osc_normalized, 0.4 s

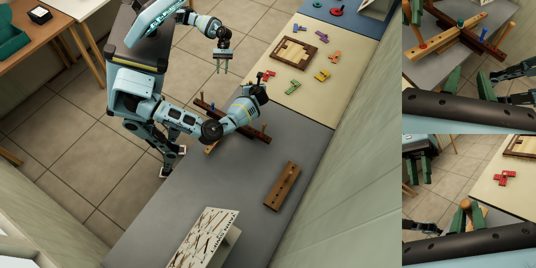R 532 57 153, -13 81 -57, 99 16 0, 14. L 380 162 143, 0 -83 -55, -100 0 0, 34. Base. Camera 382 -891 1240, -7 50 -86, 100 8 -4

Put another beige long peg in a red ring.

[0.001, -0.001, -0.059, 0.000, 0.000, 0.000, 0.77, 0.000, 0.000, 0.000, 0.000, 0.000, 0.000, 0.39, 0.000, 0.000, 0.000]
